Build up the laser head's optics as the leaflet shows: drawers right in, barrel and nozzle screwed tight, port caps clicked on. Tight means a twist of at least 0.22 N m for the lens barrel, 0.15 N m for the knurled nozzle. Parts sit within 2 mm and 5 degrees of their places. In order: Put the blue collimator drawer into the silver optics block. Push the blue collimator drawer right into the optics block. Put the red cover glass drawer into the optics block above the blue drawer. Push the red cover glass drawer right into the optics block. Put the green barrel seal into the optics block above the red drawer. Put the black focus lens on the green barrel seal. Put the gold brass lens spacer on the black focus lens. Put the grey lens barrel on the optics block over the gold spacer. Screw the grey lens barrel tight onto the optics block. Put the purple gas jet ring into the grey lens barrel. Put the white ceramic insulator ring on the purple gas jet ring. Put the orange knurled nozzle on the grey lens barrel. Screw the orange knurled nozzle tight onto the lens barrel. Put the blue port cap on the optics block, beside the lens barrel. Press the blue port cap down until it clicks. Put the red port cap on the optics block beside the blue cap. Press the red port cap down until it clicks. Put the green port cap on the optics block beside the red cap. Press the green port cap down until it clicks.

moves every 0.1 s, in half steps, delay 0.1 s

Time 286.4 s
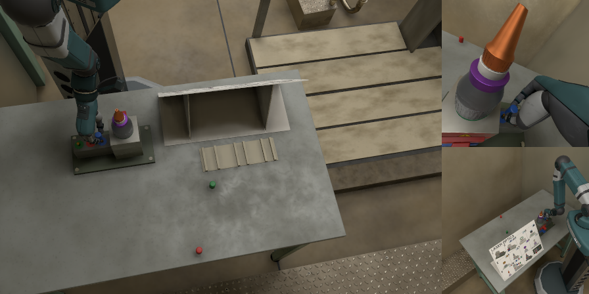C568 R431792368513599497473500404007t515531624i515561625m507544567e427655376

hold
hold
R500502500
R500508500
R500510500
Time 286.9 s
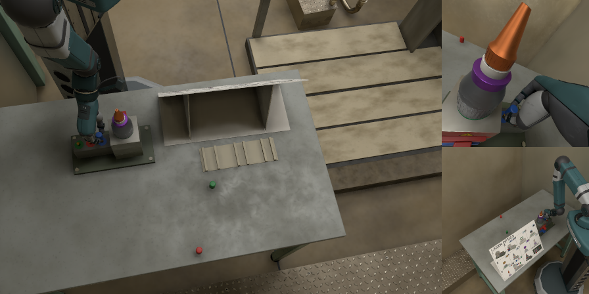C568 R432792368513599496473500404007t515531624i515561625m507544567e427656376

R500510500
R500510500
R500512500
R500512500
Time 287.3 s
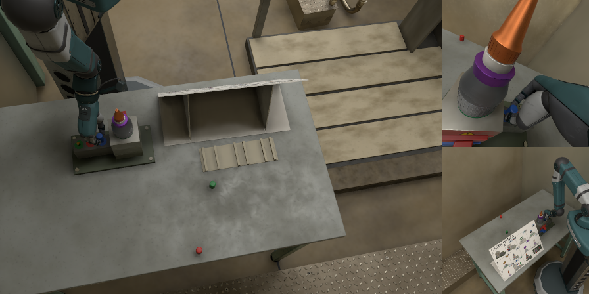C568 R432795368513599497473500404007t515531624i515561625m507544567e426659375

R500510500
R500508500
hold
hold
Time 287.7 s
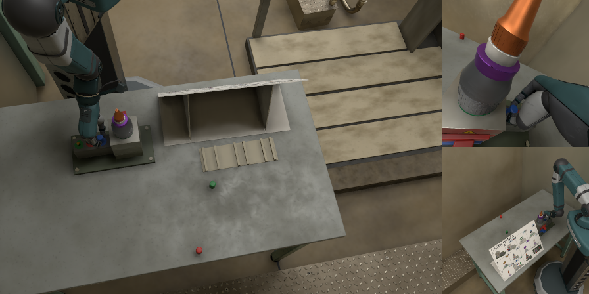C568 R432797368513599496473500404007t515531624i515561625m507544567e426661374

hold
Rt500502500i500498500
Rt499500500i500499500
Rt500498500i500502500
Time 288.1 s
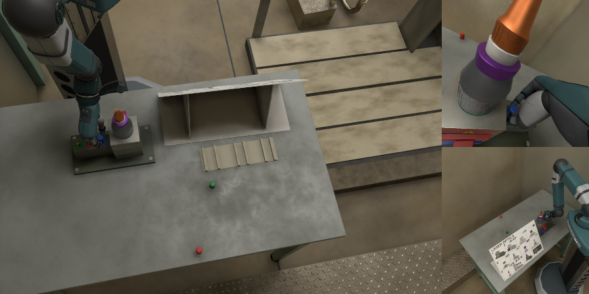C568 R431797368513599496473500404007t515531624i515562626m507544567e426660374

Rt500496500i500504500
Rt501494500i500507500m500500502
hold
Rt500498500m500500502
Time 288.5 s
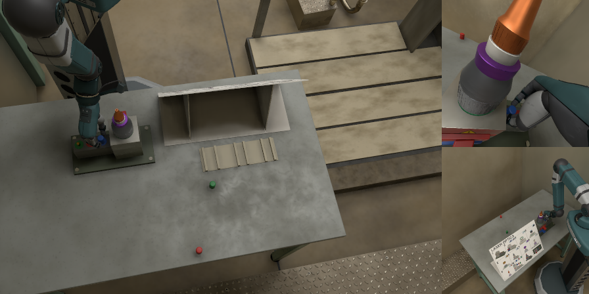C568 R431797368513599496473500404016t515525624i515568626m507544569e426660374

Rm499500502
R500494502496506497500m499500502
R498482502493516489500m500500502
R495478503489528480500m500500502
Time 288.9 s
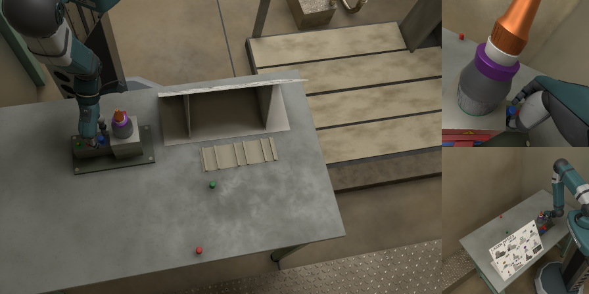C568 R431796369516599494469499405017t515525624i515569626m506544571e426660375

R495482505484542470500m500500502
R495488507483544465500m500500502
R495492505484538470500m500500502
R495496505489524480500
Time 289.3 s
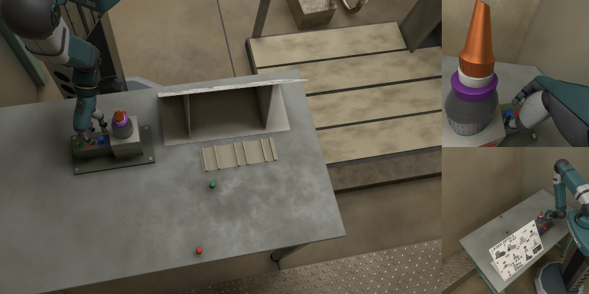C568 R431792369534590474440500420016t515525624i515569626m506544573e424664374

R498500502493510491500
hold
R500500500500500500500
hold
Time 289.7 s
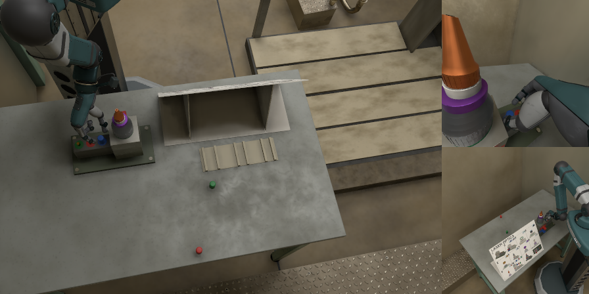C568 R431792369536588470436500423016t515525624i515569626m506544574e423666373

Rt500505500i500494500
hold
Rt500505500i500494500
Rt500504500i500494500
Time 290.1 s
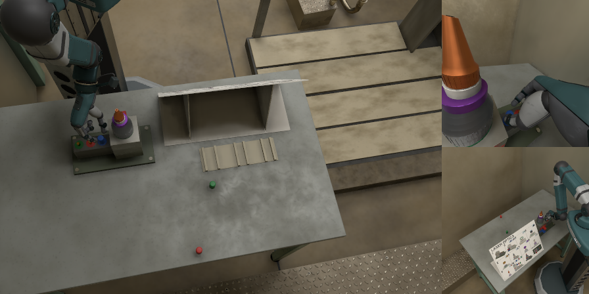C568 R431791369536588470436500423008t515530624i515563626m506544574e423666374

Rt500504500i500494500
Rt500504500i501493500
Rt500504500i501493500
Rt500504500i501493500
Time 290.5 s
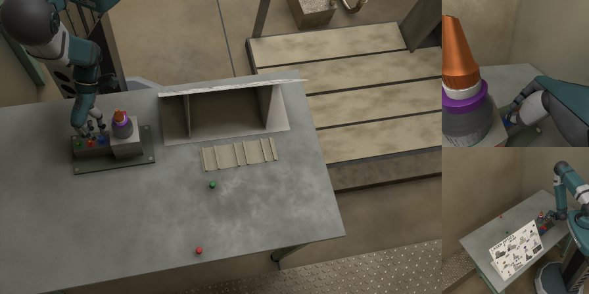C568 R431791369536588470436500423001t515534624i516556626m506544574e423666374

Rt500505500i501494499
Rt500505500
R500502500t500505500
R500506500t500506499
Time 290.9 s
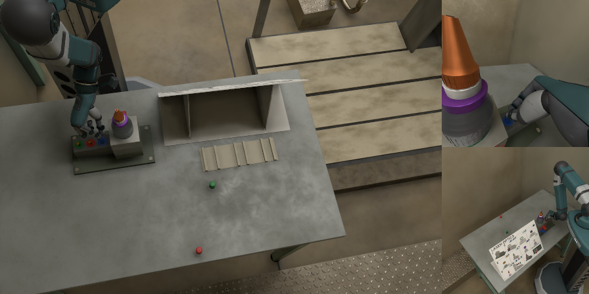C568 R431792369536588470436500423000t515538625i517550625m506544574e423666373

R500508500t500504499i500498500
R500510500
R500510500t502521491i503480491m500500498
R500510500t503528487i505473486m500500497
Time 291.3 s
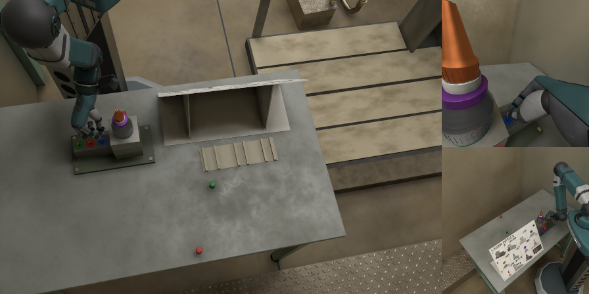C568 R431794369536588470436500423000t515541624i518550625m506544573e423668373

R500512500i505471484m500500497
R500514500i505471484m500500497
Rm500500497
R500500498500500500500m500500497
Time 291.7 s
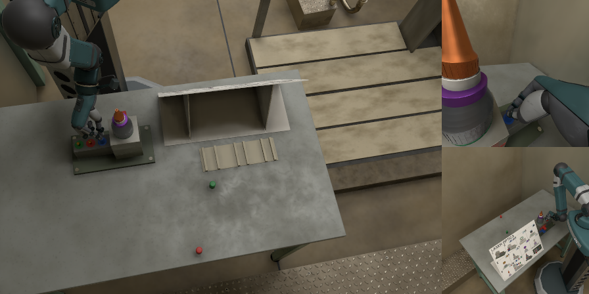C568 R431794369536588469436499423000t514540624i518548625m506544570e423669373

Rm500500497
R500502500m500500497
Rm500500497
Rt503507498i501496499m500500497
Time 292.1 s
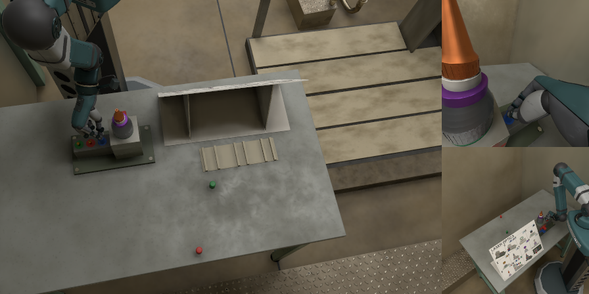C568 R431794369536588469436499423000t514540624i518549625m506544565e423669373

Rt505527487i505473485m500501500
Rm500501500
R496492497502500500500t504522490i504478488m500500501
R491476493502502500500t503503498i500498498m500499504
R493456477t504486500i498520501m500499508
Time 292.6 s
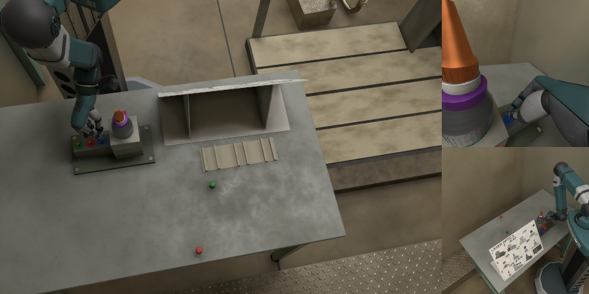C568 R430790367536588470436500423000t513539624i517549624m506544568e422665374

R500440460498500498500t503483501i498523502m500499508
R515438433498496498500t501482501i498519501m500500505
R537446408498490498500i499512500
R553456394498486498500t500495500
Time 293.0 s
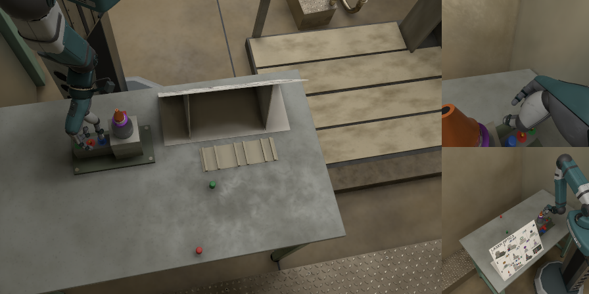C568 R435778351539587470440500420021t515521625i515571625m506543574e427648379

R565468392499486496500
R573482395497486495500
R579492398497486495500
R584502403499486496500
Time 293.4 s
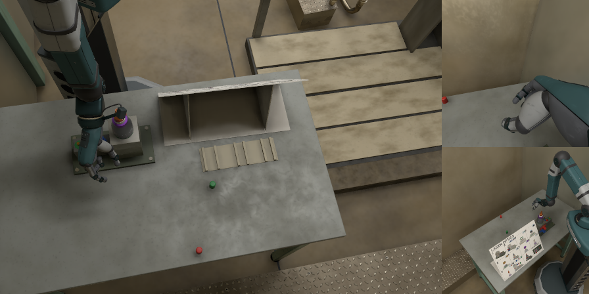C568 R451775328545585474449500414023t515520624i515573625m506543574e438644381

R589510407499486496500
R593522414497486495500
R596532420497486495500
R597546427499488496500
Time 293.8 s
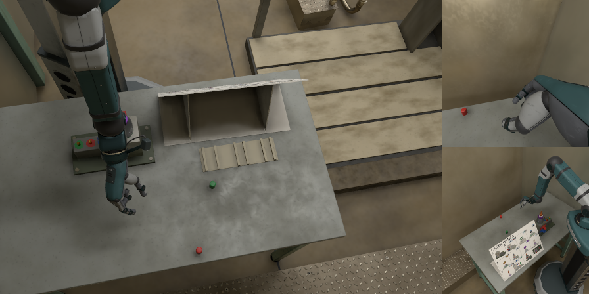C568 R472780309550584478458501409023t515520624i515573625m506543574e449653378

R594558434499488496500
R586568445498490498500
R577574454498492498500
R561572466496494497500
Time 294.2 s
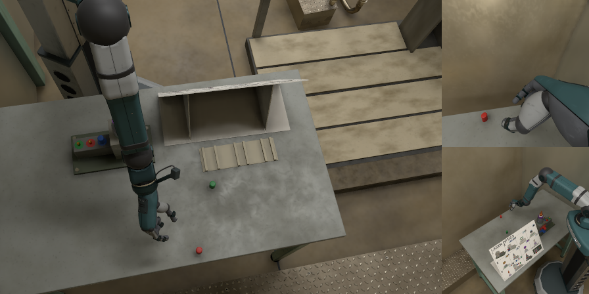C568 R491795298553583482465502406023t515520624i515573625m506543574e458672375

R545566478498494498500
R530554486
R519540493498498500500
R508526497
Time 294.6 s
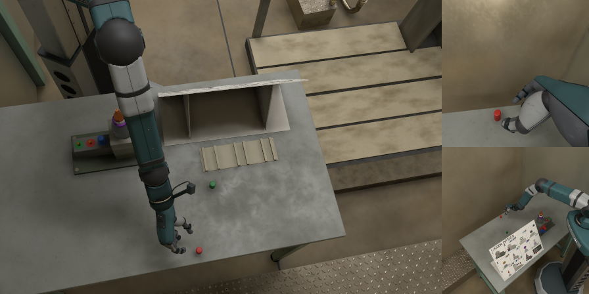C568 R498805295554582483468501405023t515520624i515573625m506543574e461687375

hold
R498504500
R498502502500500500500
hold
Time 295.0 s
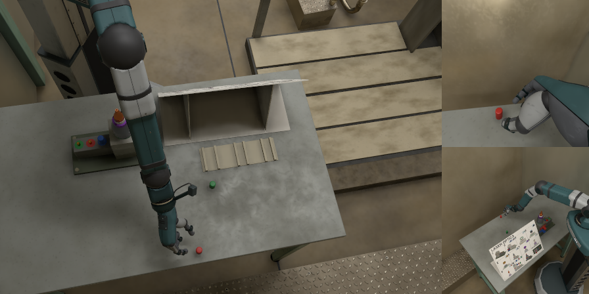C568 R498806295554582482468501405023t515520624i515573625m506543574e461689376

R500500500
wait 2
R509510493
R518522484498498500500
R527534481498496500500
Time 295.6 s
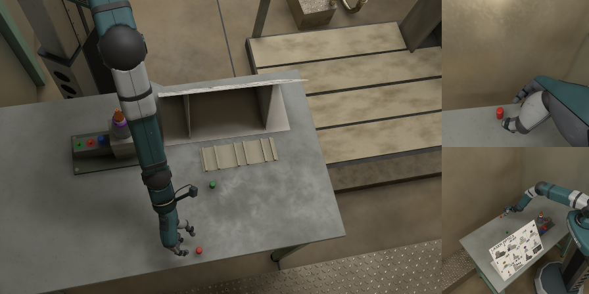C568 R500808293554582482469501405023t515520624i515573625m506543574e462693376

R530542484
R526536487498496500500
R517524492
R508512497
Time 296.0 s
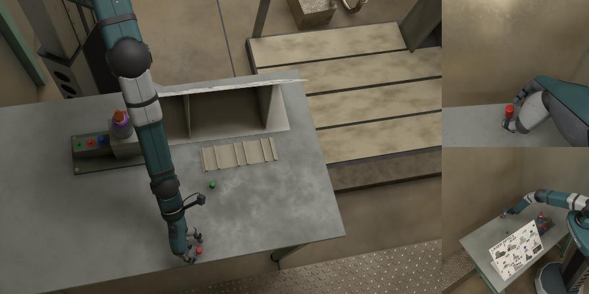C568 R505815290555582483471500404023t515520624i515573625m506543574e463706379

R502506500
hold
hold
hold
Rt500506500i500489500
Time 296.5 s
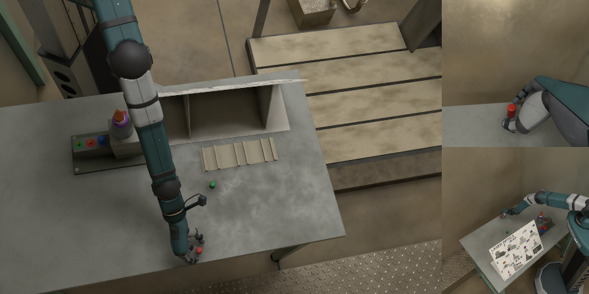C568 R506816290555582483471500404023t515520624i515573625m506543574e463707380

hold
Rt500506500i500494500
Rt500505500i500497500
Rt500505500i500498500
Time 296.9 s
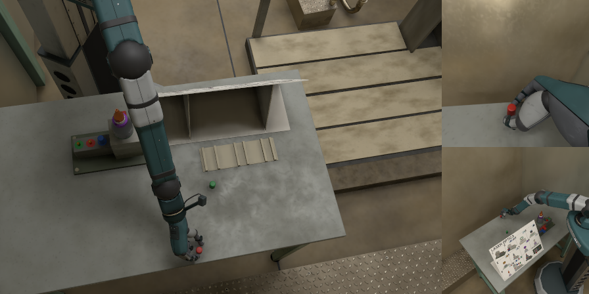C568 R506816290555582483471500404011t515528625i515564626m506543574e463707380

Rt500501500i500498500
Rt501504499i501494499m500500499
Rt500502500i500499500m499500500
Ri500501500
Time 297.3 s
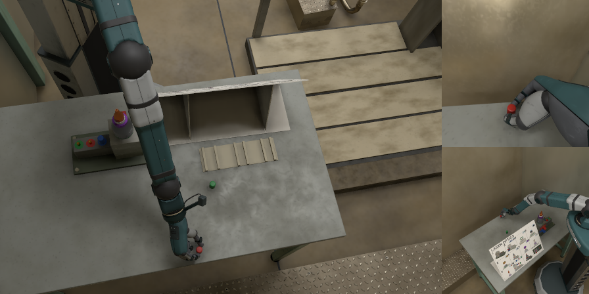C568 R506816290555582483471500404008t515530624i516561625m506543574e463707380

Rm500500501
Rt500502500
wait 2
Rt500502500
Rt500506499i500495499m500500499
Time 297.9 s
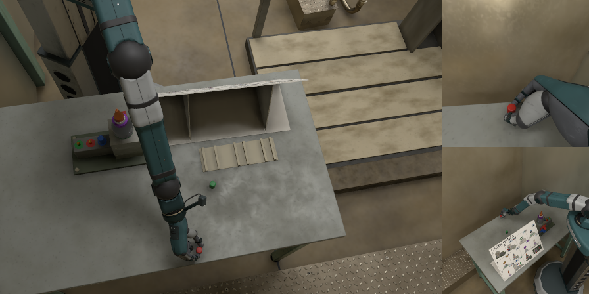C568 R506816290555582483471500404007t515531625i515563626m506544575e463707380

Rt500509497i501491497m500500497
Rt501510497i502490497
Ri502490497m500500497
Rm500500497
